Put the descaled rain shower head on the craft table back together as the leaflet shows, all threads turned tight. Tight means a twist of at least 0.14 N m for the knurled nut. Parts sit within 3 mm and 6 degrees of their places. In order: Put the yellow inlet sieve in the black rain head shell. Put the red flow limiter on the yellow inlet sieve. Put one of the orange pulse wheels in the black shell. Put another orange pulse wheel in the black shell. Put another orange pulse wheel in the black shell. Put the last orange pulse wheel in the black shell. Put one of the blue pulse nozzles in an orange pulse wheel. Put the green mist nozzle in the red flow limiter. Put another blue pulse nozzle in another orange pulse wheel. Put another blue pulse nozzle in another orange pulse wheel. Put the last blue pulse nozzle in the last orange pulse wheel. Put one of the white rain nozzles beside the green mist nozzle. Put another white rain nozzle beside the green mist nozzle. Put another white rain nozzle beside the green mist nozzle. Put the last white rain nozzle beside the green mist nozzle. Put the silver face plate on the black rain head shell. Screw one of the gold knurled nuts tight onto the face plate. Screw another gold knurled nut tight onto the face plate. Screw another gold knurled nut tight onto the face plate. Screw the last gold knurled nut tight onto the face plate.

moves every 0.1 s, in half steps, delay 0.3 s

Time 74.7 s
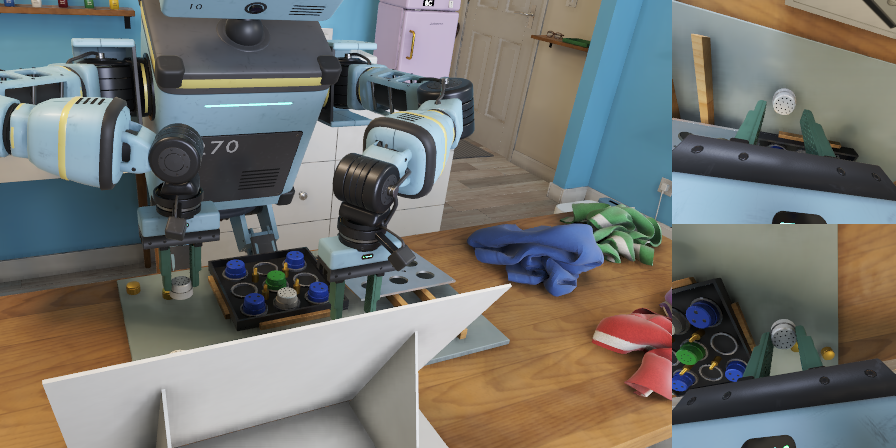C526 R452625443500600499409499459031e378560439 L519628431500600500409500459046e556562498

R573496578501500498500
R568502574
R560508566
R539518541
R515524515e523504503
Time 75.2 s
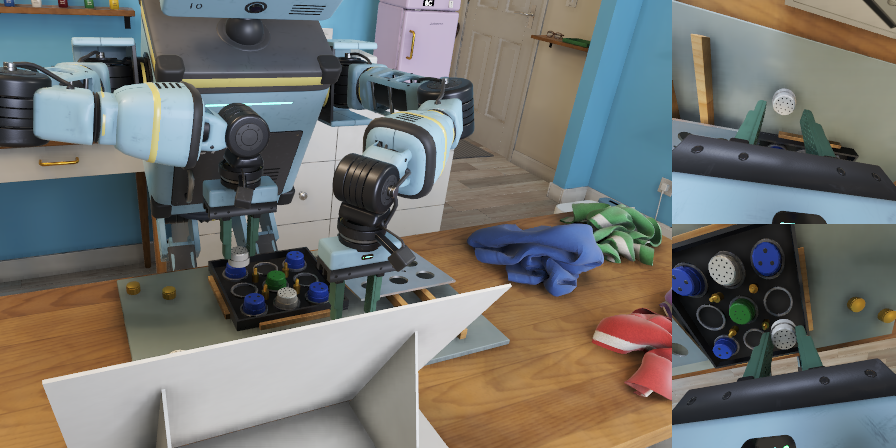C526 R473621466499600500409499459031e403557437 L519628431500600500409500458046e556562498

R501518503e504500500
Re500502500 Le498494499
hold
R501498498 L501496498500500500500
hold
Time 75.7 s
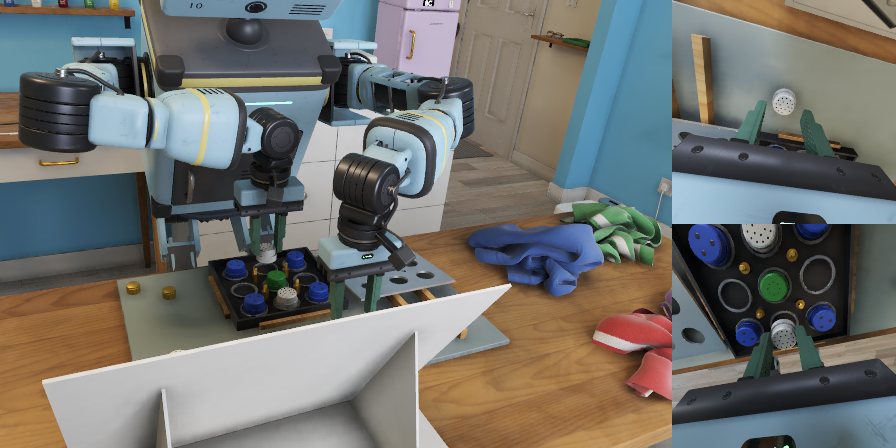C526 R482625475500600500409500459031e416558438 L519628431500600499409500459046e556562498

hold
hold
R500502500
R499504497
R499508497
R500508500
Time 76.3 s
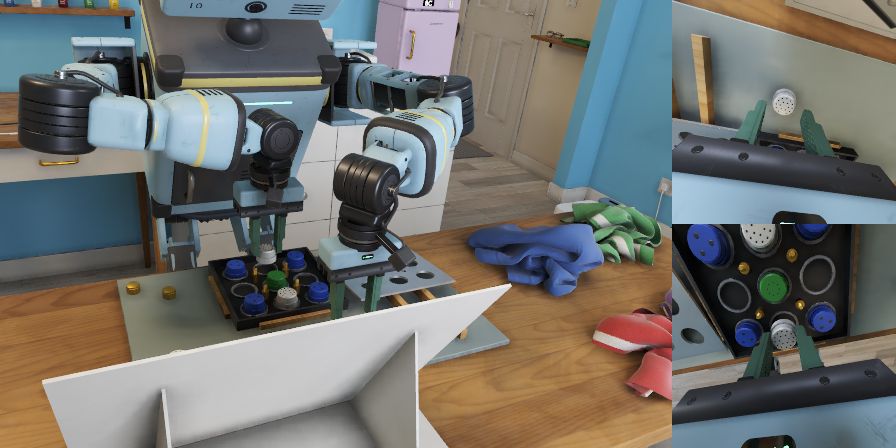C526 R482626475500600500409500459031e415558438 L519628431500600500409500458046e556561498

R502510501
R500510500
R500510500
R500508500
R500510500
